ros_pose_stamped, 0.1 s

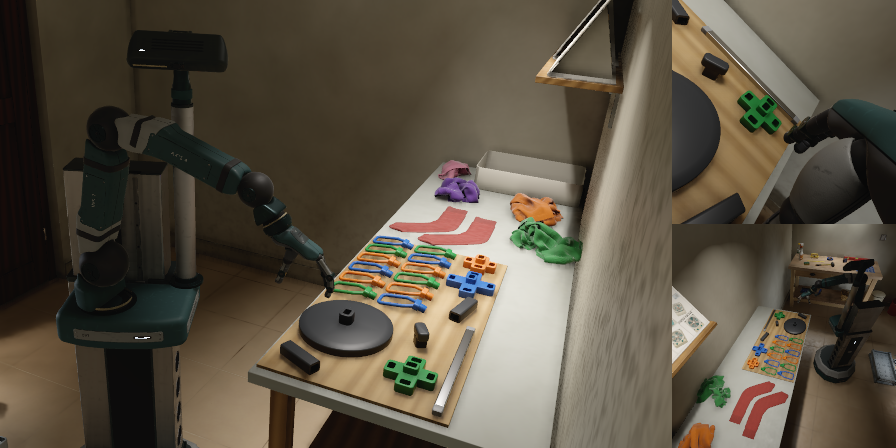R 219 479 1060, -1 0 -100, 36 93 0, 96, tips 15 -12 123, 21 106 124, 4 106 125. Base. Camera 1450 443 1727, -92 7 -39, 5 100 7
pose: {position: {x: 0.2187, y: 0.4790, z: 1.0598}, orientation: {x: -0.181, y: -0.984, z: -0.001, w: 0.005}}
gripper: {position: 0.0960}
thumb: {thumb_x: 0.0150, thumb_y: -0.0120, thumb_z: 0.1231}
index: {index_x: 0.0212, index_y: 0.1056, index_z: 0.1243}
middle: {middle_x: 0.0040, middle_y: 0.1063, middle_z: 0.1253}
base: {forward: 0.0000, left: 0.0000, turn_left: 0.000}

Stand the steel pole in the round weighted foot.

pose: {position: {x: 0.2178, y: 0.4793, z: 1.0598}, orientation: {x: -0.181, y: -0.983, z: -0.001, w: 0.004}}
base: {forward: 0.0270, left: 0.0016, turn_left: 0.125}
